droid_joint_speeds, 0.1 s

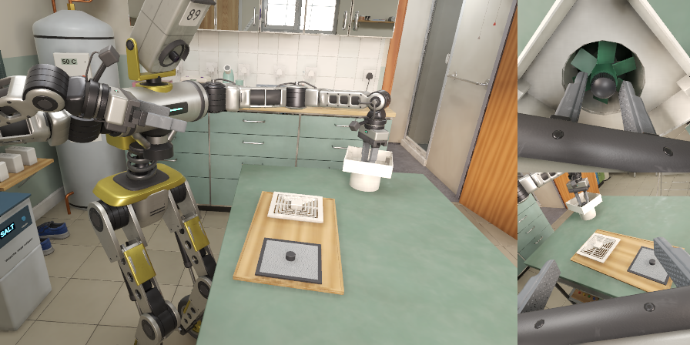R joints 59 95 -33 129 -33 46 -39, 350 -183 1163, 38 87 -31, 92 -40 0, 110. L joints 88 58 -81 55 -95 96 -132, 511 497 927, 0 -1 -100, -78 63 0, 38. Torso joints 358. Base. Camera 897 -596 1334, -57 73 -39, 78 63 4

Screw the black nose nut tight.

[0.00, 0.00, 0.00, 0.00, 0.00, 0.00, 0.00, 0.00, -0.04, 0.01, 0.07, 0.03, -0.04, 0.02, 2.16, 0.65, 0.000, 0.000, 0.000, 0.00]
